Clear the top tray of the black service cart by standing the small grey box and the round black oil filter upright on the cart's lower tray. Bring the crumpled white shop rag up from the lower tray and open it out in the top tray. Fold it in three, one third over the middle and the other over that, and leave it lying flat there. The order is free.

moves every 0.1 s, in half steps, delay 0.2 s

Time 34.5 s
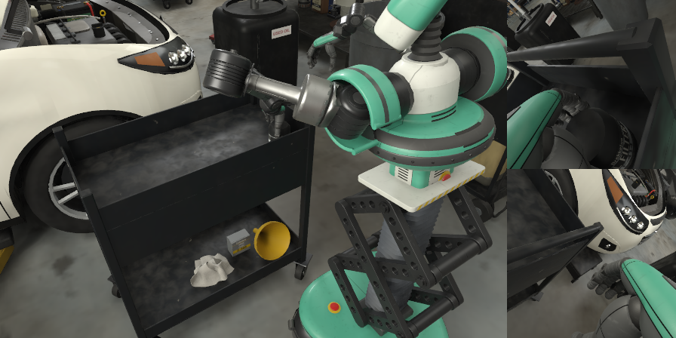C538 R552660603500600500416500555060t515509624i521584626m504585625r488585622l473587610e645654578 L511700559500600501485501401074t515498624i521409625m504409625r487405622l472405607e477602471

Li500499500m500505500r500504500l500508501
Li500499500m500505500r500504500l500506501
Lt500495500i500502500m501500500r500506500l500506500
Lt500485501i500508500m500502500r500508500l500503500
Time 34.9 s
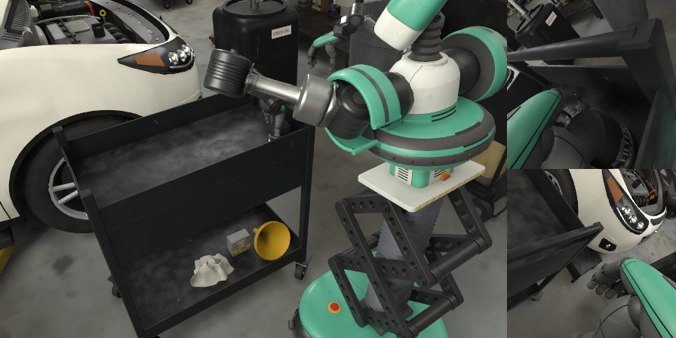C538 R552660603500600500416500555060t515509624i521584626m504585625r488585622l473587610e645654578 L511700559500600501485501401071t515499624i521412625m504415625r487411622l472413609e477602471

Lt501476500i500512500m500504500
Lt501475499i500513500m500507499
Lm500508499l500501500
Li500515499
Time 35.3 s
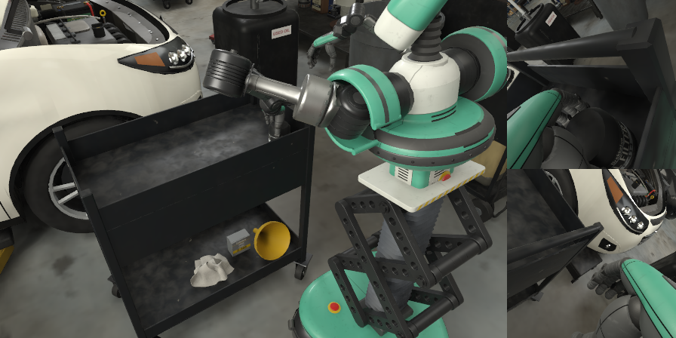C538 R552660603500600500416500555060t515509624i521584626m504585625r488585622l473587610e645654578 L511699559500600501485501401067t515496625i521413625m504414626r487419622l472417609e477602471

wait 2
L500478500
L500456500
L501438502
L502428499e515448482
L502410499e519446476
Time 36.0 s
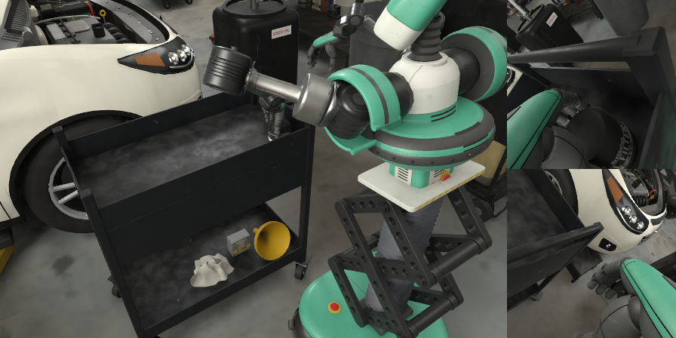C538 R552660603500600500416501555060t515509624i521584626m504585625r488585622l473587610e645654578 L511697559500600501486501401067t515495625i521413625m504415625r487419622l472418609e478599470

L503398496e518446462
L504398482496496497500e512460448
L505414460490492494500e505480435
L508446429485486490500e500496422
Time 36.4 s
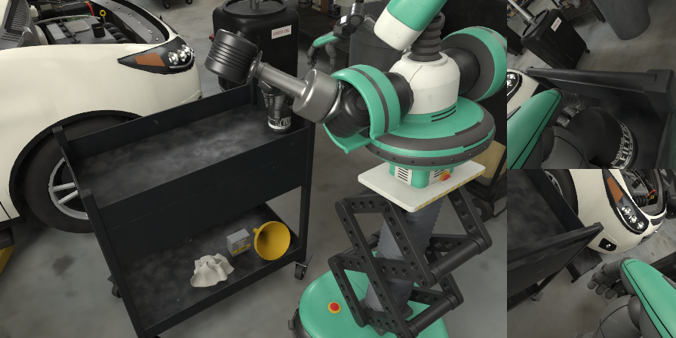C538 R552660603500600500416500555060t515509624i521584626m504585625r488585622l473587610e645654578 L511679558500600501486501401067t515495625i521413625m504415625r487419622l472418609e481589465

L509480406480482488500
L509506394476480486500
L507522393473478485500
L503540400474478487500
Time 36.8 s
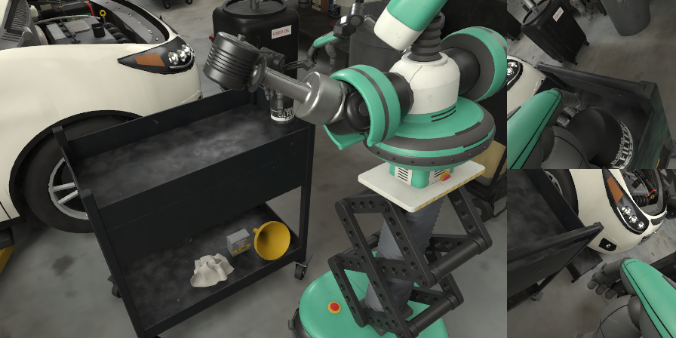C538 R552660603500600500416500555060t515509624i521584626m504585625r488585622l473587610e645654578 L512667546506600493495493400067t515495625i521413625m504415625r487419622l472418609e482587450

L501556408474478490500
L496570415476480490500
L494580423479480491500
L493586430484480493500e502556458
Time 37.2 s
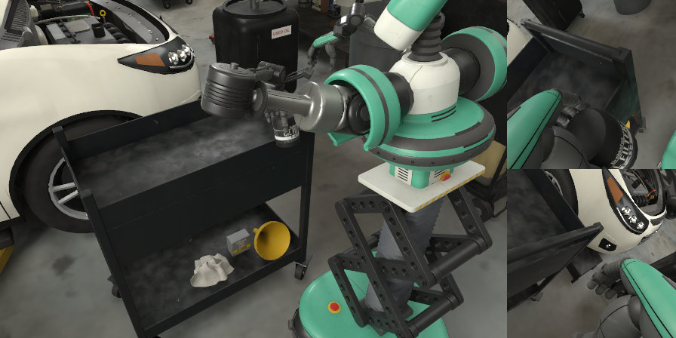C538 R552660603500600500416500555060t515509624i521584626m504585625r488585622l473587610e645654578 L513675525517596478508476403067t515495625i521413625m504415625r487419622l472418609e480596435

L492592436488480495500e505528472
L489594444496484497500e507504487
L487598452502486499500e503504496
L483600461506486503500
